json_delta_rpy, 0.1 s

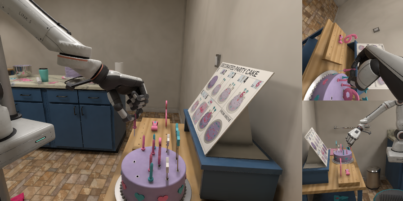R 588 185 1063, 50 -3 -87, 19 98 8, 0, tips 24 52 154, 26 78 157, 9 62 100, -14 58 89, -30 56 81. Camera 827 -351 1306, -32 91 -28, 94 33 2

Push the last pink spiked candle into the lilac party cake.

{"arm": {"position": {"x": 10.9, "y": -21.0, "z": -0.3}, "rotation": {"roll": -0.1, "pitch": -0.1, "yaw": 0.3}}}
